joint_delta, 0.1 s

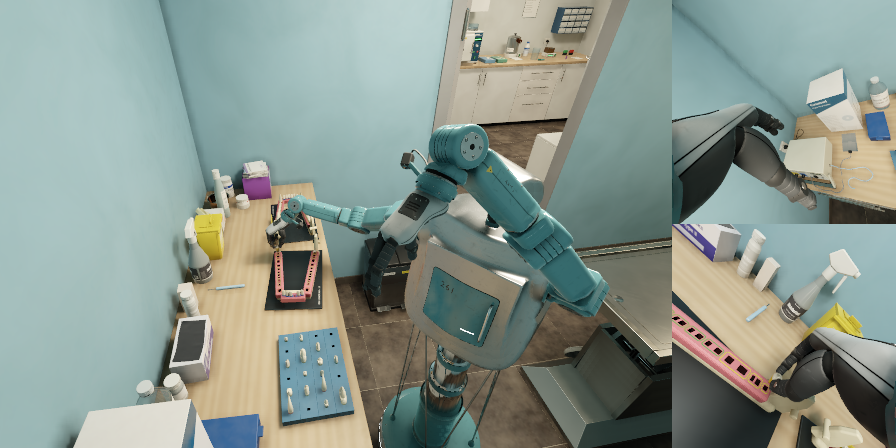R joints -21 50 67 59 57 -64 -30, 167 -800 112, 1 0 -100, 79 -62 0, 2, tips 15 34 124, 16 60 126, 7 43 68. L joints 139 -15 -66 19 71 -102 33, 485 -5 693, 8 0 -100, -100 0 -8, 96, tips 15 12 123, 21 -106 124, 4 -106 125. Torso joints 488. Base. Camera 873 234 1108, -59 -56 -58, -69 73 -1

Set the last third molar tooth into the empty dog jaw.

R513503489459503524471498t501504499i501496499m500500500 L500502500503500499502500 B500500500
